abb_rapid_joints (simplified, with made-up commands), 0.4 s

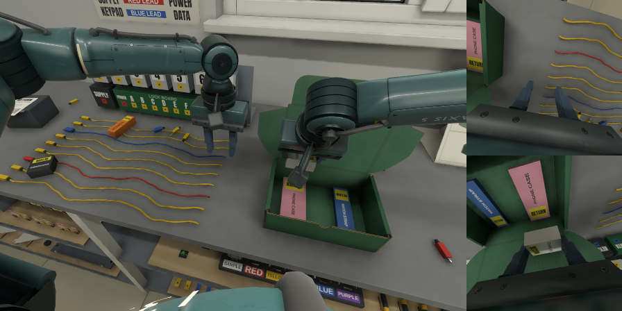R joints 111 21 -110 110 -107 71 -87, 486 -36 125, 51 1 -86, -2 100 0, 61. L joints 105 35 -104 96 102 -84 59, 477 148 112, -1 0 -100, -1 100 0, 43. Torso joints 254. Base. Head 15 43. Camera 110 21 448, 71 19 -68, 26 -97 0
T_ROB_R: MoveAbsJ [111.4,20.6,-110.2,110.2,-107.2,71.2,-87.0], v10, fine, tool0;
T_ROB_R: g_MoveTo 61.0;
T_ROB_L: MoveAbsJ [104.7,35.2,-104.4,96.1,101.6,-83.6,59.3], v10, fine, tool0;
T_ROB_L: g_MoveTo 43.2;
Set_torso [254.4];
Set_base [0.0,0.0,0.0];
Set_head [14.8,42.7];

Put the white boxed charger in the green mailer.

T_ROB_R: MoveAbsJ [111.0,19.9,-111.7,109.9,-108.2,69.7,-86.2], v30, fine, tool0;
T_ROB_R: g_MoveTo 52.9;
Set_base [0.1,0.0,0.0];
